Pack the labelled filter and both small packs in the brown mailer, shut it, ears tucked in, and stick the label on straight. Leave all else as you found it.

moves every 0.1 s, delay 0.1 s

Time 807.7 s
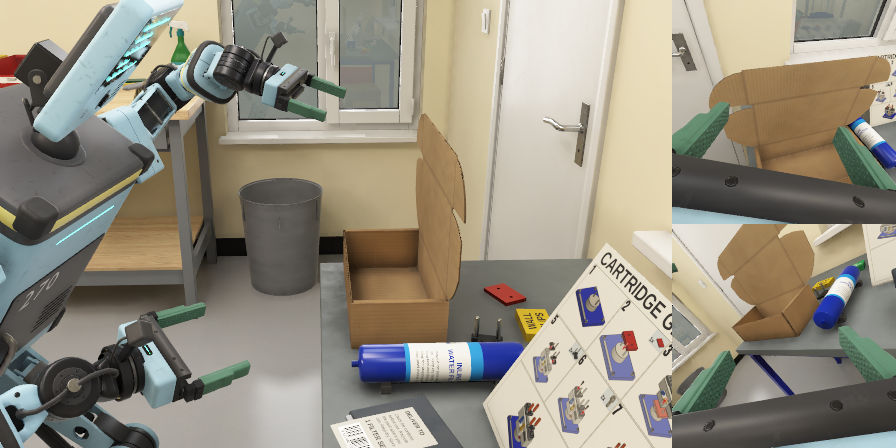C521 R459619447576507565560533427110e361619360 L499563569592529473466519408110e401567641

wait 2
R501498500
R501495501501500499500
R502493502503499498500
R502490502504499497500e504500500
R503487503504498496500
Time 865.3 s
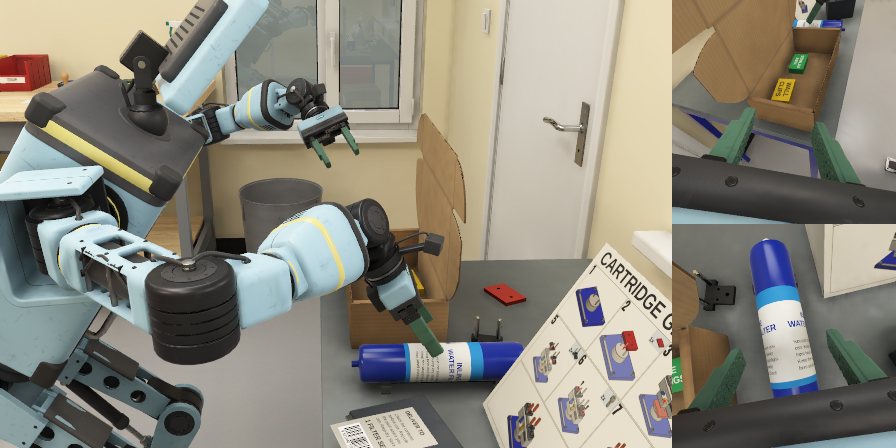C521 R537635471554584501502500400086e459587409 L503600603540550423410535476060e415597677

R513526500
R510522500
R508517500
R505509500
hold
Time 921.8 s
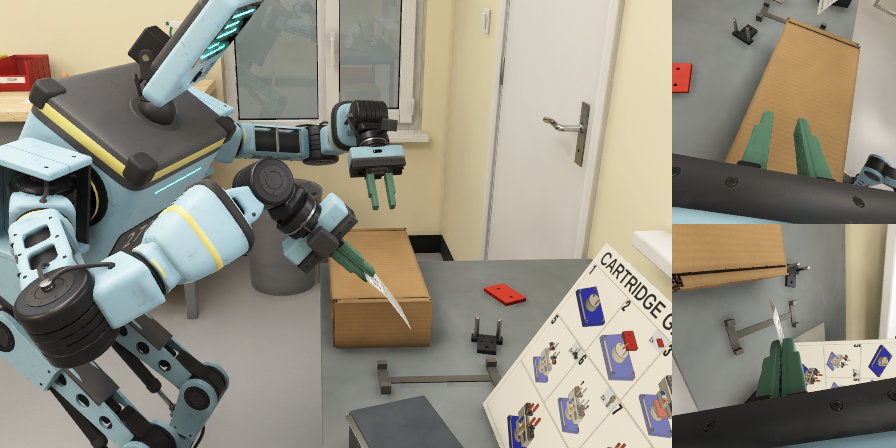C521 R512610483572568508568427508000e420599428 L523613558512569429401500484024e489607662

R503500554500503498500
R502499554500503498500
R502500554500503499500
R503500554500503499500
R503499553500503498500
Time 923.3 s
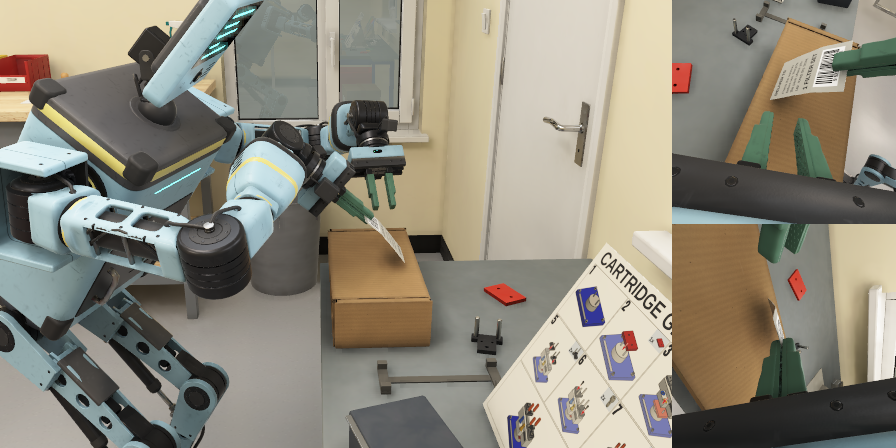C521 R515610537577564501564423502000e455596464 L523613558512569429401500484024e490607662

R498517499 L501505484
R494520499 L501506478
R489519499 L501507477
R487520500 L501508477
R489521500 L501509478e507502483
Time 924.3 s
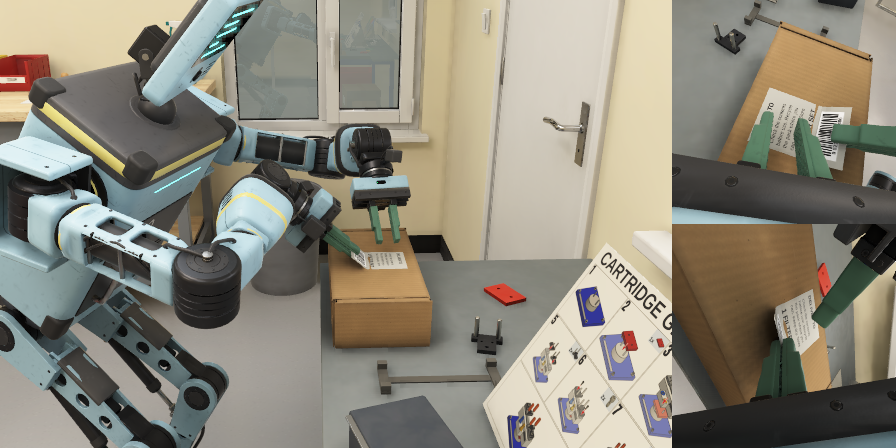C521 R509627537577564501564423501000e452607462 L524626539512569429401500484024e495613648

L500515497
L500512499
L500510500
hold
L500509501
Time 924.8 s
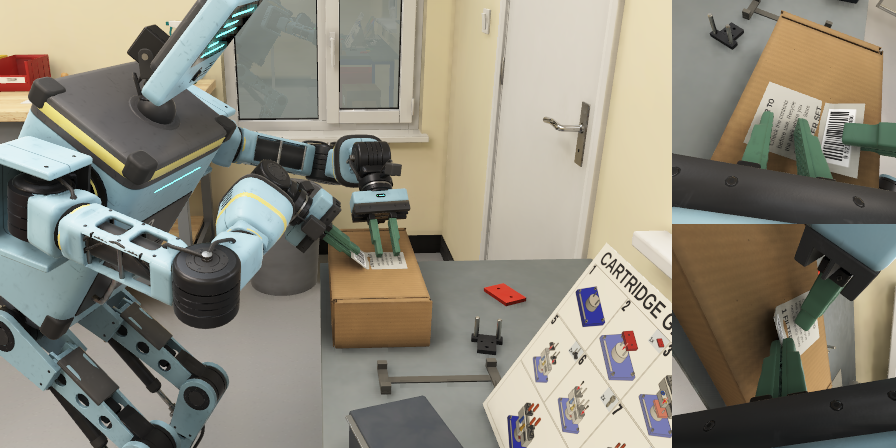C521 R509627537577564501564423501000e452607462 L524630538512568428401501484024e494616648

hold
hold
R501500500500500500500
hold
hold
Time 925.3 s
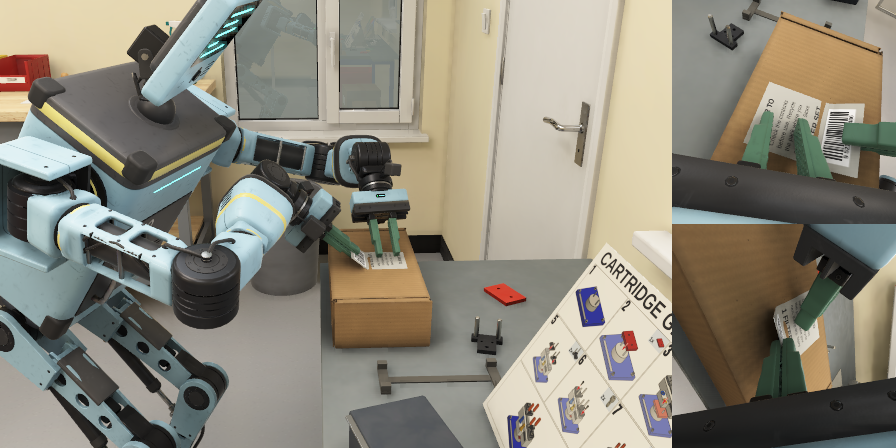C521 R509627537577564501564423501000e452607462 L524630538512568427401501484024e494616648

hold
R500500500500500500516
hold
hold
R500500500
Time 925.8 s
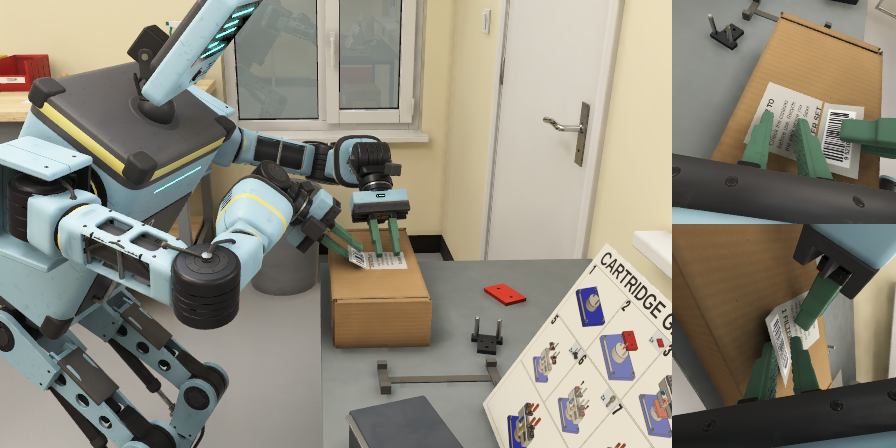C521 R509627537577564501564423501016e452607462 L524630538512568427401501484024e494616648

R498499500
R493495500500500501500
R489492500
R488490499
R488490499
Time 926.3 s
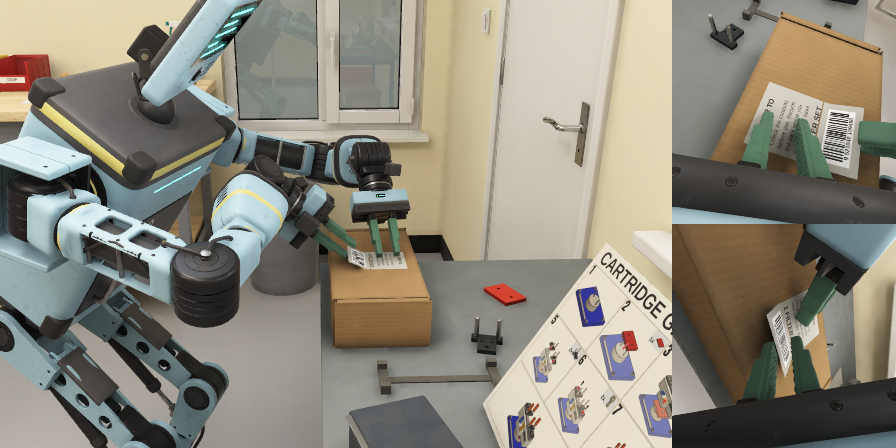C521 R505625537577564502564423501016e452606461 L524630538512568427401501484024e494616648

R489491499e501490498
R492494500e501488498
R496497500
hold
hold
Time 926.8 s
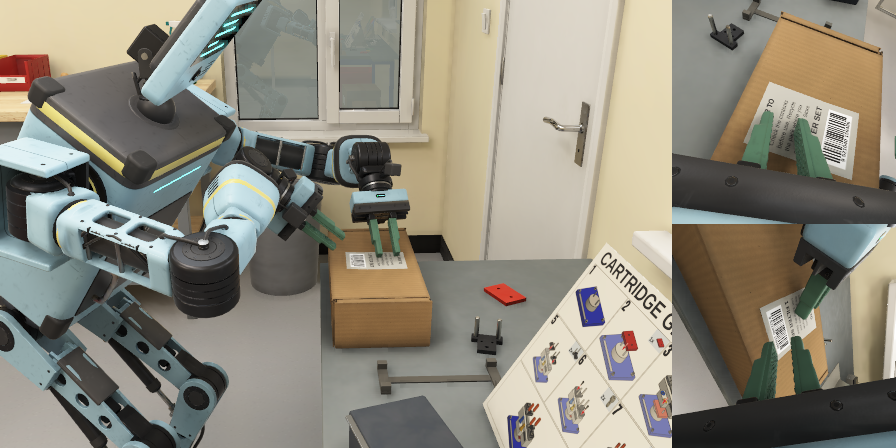C521 R500621536577564501564423501016e452602460 L524630538512568427401501484024e494616648

hold
hold
hold
R502501500
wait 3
R511502500
R521504500
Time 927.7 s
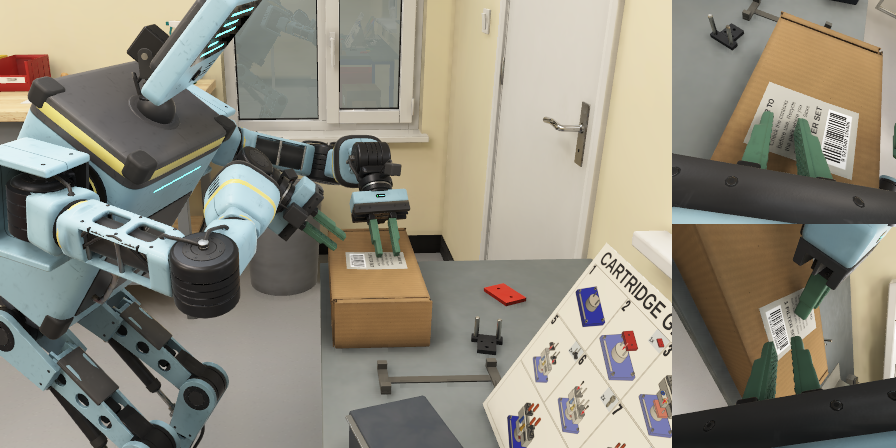C521 R502621536577564501564423501016e452602461 L524630538512568427401501484024e494616648

R524506500
R523508501
R516511501
R507514500
R502513500
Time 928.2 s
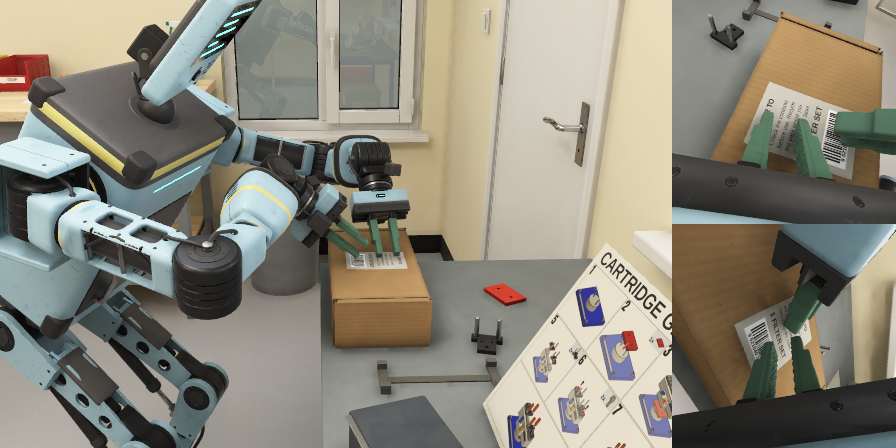C521 R512626537577564501564423501016e452604462 L524630538512568427401501484024e494616648

R501512500
R501509500
hold
hold
R502498500500500502526 L501497500502500501516
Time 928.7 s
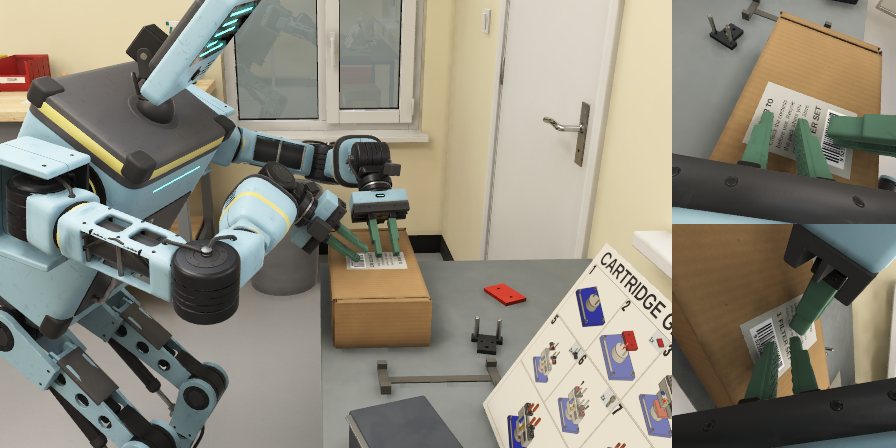C521 R512628537578563501563422501014e452605462 L523630538512568428401501484024e494616648

R501487498 L501486503
R499476491 L498472513
R496468481 L494467525
R495469469 L492470537
R494474460 L492476545
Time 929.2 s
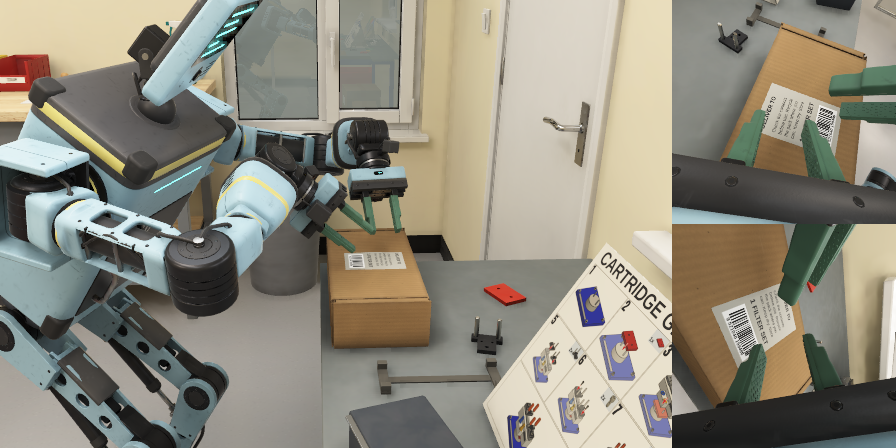C521 R511617531577564502564423501040e451600459 L522619546512569429401500484040e494611652

R494477458 L491478547
R494478461 L491480545
R495483468 L493484536
R497489478 L495489525
R499495488 L498494513
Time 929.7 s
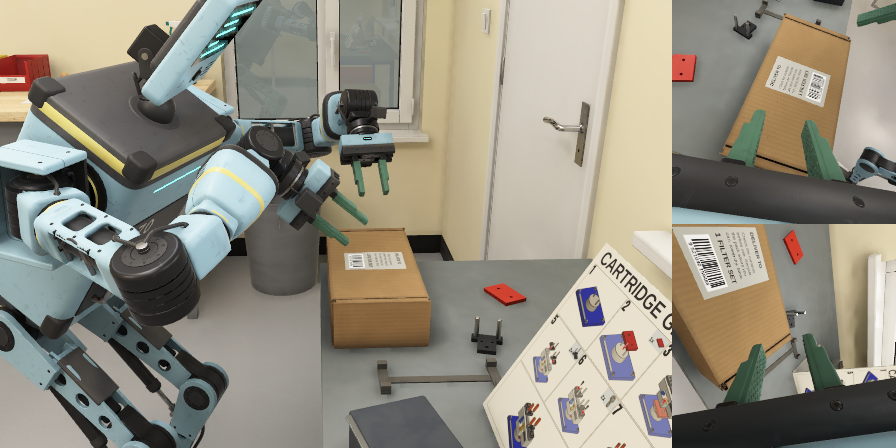C521 R508606511577564501564423501040e440594442 L518608568512569429401500484040e484604670

R500498497
L500500500
hold
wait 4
R499500500
hold
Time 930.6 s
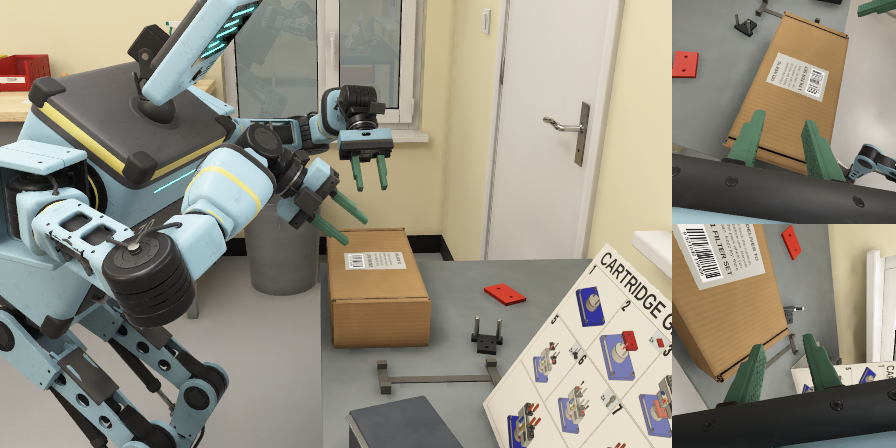C521 R507605509577564501564423501040e438594441 L518607570512569429401500484040e483603673

hold
hold
hold
hold
hold
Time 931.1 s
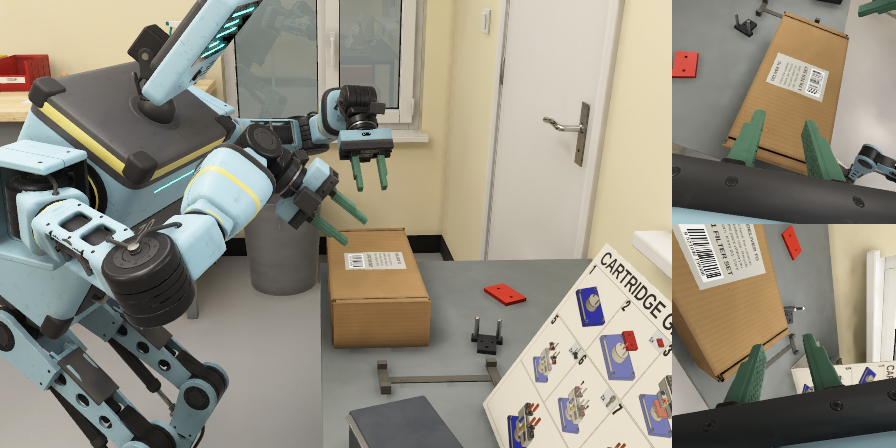C521 R507605509577564501564423501040e438594440 L518607570512569429401500484040e483603673

hold
hold
hold
hold
hold
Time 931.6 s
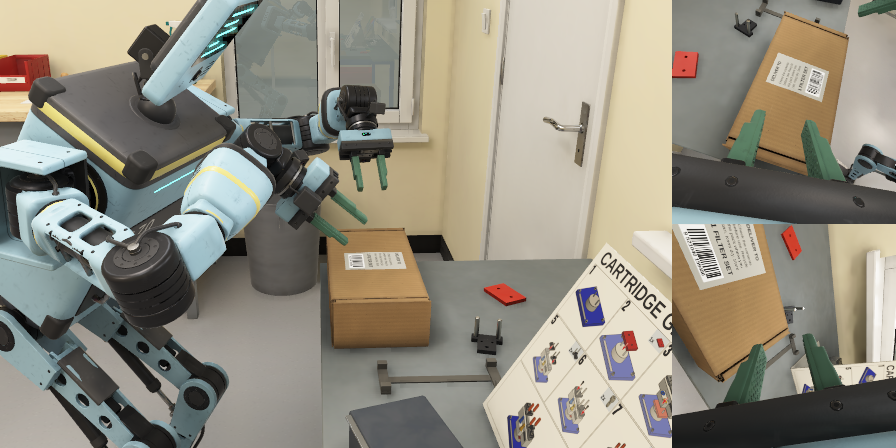C521 R507605509577564501564423501040e438594440 L518607570512569429401500484040e483603673

done
